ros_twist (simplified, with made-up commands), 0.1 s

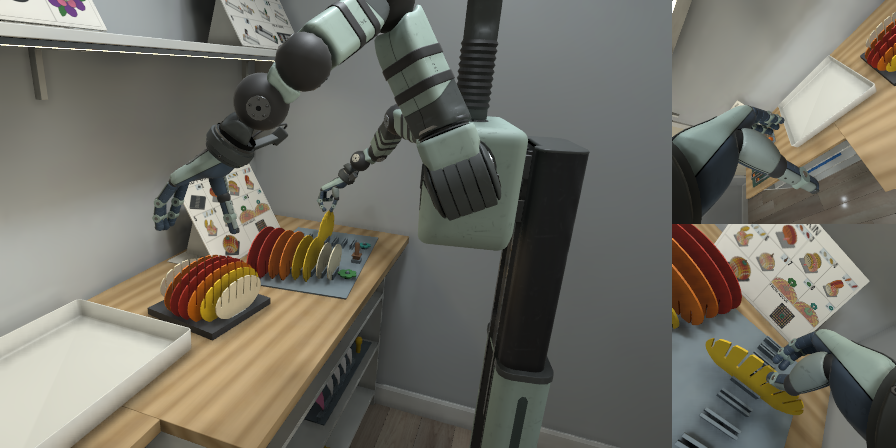R 438 -622 135, 1 19 -98, 100 -8 0, 12, tips 13 27 104, 19 52 105, 5 52 105, -9 34 55. L 440 349 386, 0 0 -100, -100 0 0, 81, tips 13 10 103, 18 -89 104, 3 -89 105, -11 -90 102. Base. Camera 142 951 607, 16 -94 -31, -98 -18 4

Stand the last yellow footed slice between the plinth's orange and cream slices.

right_twist: {linear: {x: 0.001, y: 0.002, z: -0.045}, angular: {x: 0.00, y: 0.00, z: 0.00}}
right_gripper: {position: 0.012}
right_thumb: {thumb_x: 0.000, thumb_y: 0.000, thumb_z: 0.000}
right_index: {index_x: 0.000, index_y: 0.000, index_z: 0.000}
right_middle: {middle_x: 0.000, middle_y: 0.000, middle_z: 0.000}
right_ring: {ring_x: 0.000, ring_y: 0.000, ring_z: 0.000}
left_twist: {linear: {x: 0.000, y: 0.000, z: 0.000}, angular: {x: 0.00, y: 0.00, z: 0.00}}
left_gripper: {position: 0.081}
left_thumb: {thumb_x: 0.000, thumb_y: 0.000, thumb_z: 0.000}
left_index: {index_x: 0.000, index_y: 0.000, index_z: 0.000}
left_middle: {middle_x: 0.000, middle_y: 0.000, middle_z: 0.000}
left_ring: {ring_x: 0.000, ring_y: 0.000, ring_z: 0.000}
cmd_vel: {linear: {x: 0.000, y: 0.000}, angular: {z: 0.00}}
